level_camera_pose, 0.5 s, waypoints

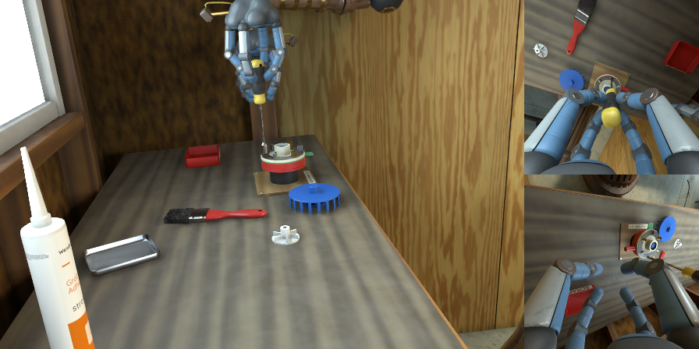R -25 241 1415, 3 91 -42, -65 -31 -69, 53, tips 0 -36 178, 37 0 179, 0 36 179, -36 0 179. L -25 157 1203, 0 100 0, -93 0 35, 31, tips 0 25 179, 26 0 179, 0 -26 178, -26 0 179. Base. Camera 1383, -3 32 95, 100 9 0
R494560604503591458435469431053t500500500i500500500m500500500r500500500 L494539551500600500407500535031t500500500i500500500m500500500r500500500 B500500500

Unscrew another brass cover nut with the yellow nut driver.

L494539551500600500408500460011t500485492i476500487m500522488r523500486
